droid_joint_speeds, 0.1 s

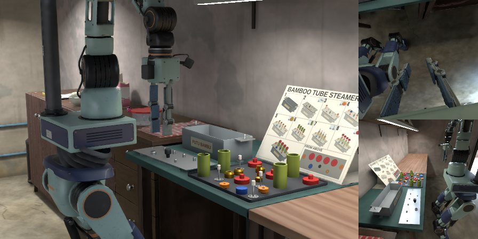R joints 103 3 18 128 -2 49 -89, 51 -339 1023, -1 0 -100, 8 -100 0, 44. Torso joints 374. Base. Camera -650 -1540 1283, 53 83 -17, 84 -54 -1

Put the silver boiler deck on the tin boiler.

[-0.45, 0.24, 0.24, -0.26, -0.07, 0.09, 0.46, 0.68, 0.000, 0.000, 0.000, 0.00]
